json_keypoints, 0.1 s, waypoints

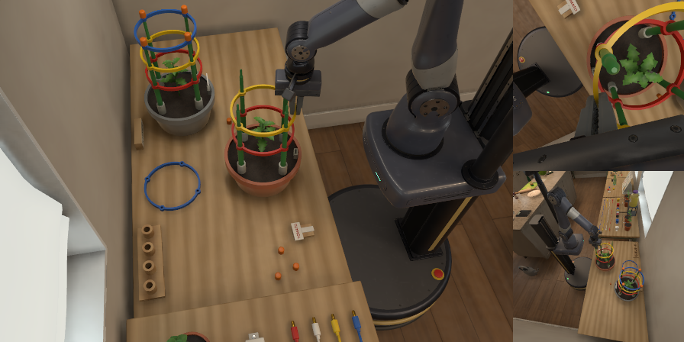R 367 -91 312, 0 0 -100, 98 -22 0, 5. Base. Camera 598 684 1213, -9 -55 -83, -98 17 -1
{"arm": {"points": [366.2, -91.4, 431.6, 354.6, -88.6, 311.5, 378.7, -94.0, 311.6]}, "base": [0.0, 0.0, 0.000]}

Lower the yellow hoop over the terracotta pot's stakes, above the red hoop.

{"arm": {"points": [366.4, -92.0, 422.0, 357.3, -89.9, 301.9, 376.8, -94.2, 302.0]}, "base": [0.4, -0.1, 0.000]}
